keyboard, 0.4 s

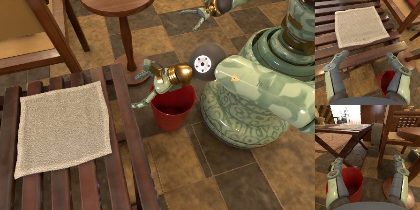R 121 463 633, -88 7 -48, -48 -9 87, 83, tips 0 -50 96, 0 49 97. L -46 348 229, -79 61 5, 6 -1 100, 64, tips 0 38 97, 0 -37 96. Camera 996, 1 88 48, 100 -1 0

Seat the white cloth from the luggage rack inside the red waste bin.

L> a59 r8 s3 q12 l10
